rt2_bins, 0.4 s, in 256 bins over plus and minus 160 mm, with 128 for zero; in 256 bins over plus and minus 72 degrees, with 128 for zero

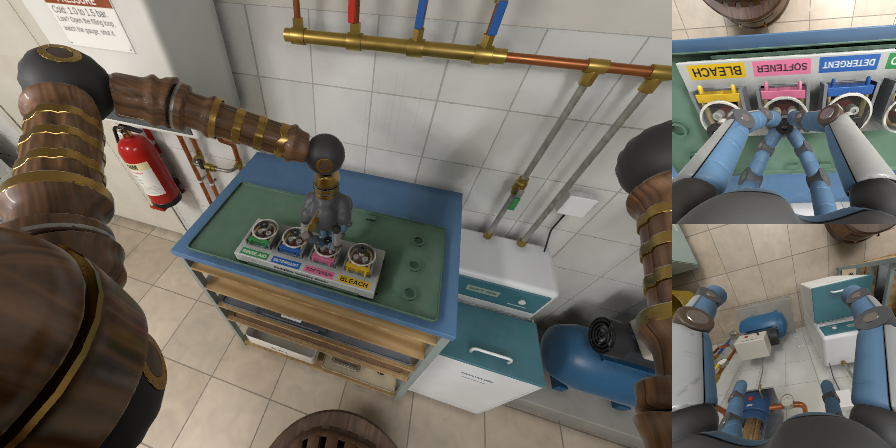R 517 -705 259, 0 0 -100, 84 54 0, 195, tips 0 -110 179, 109 0 179, 0 109 179, -109 0 179. L 567 200 91, 0 0 -100, -67 74 0, 18, tips 0 20 177, 18 -1 179, 0 -17 178, -19 0 178. Base. Camera 113 25 710, 63 21 -75, 32 -95 0

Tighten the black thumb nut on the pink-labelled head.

0 128 128 128 128 128 128 0 128 128 128 128 128 128 128 128 128 128 128 128 128 127 128 128 128 168 226 128 138 133 146 129 137 127 111 137 112 127 136 128 128 128
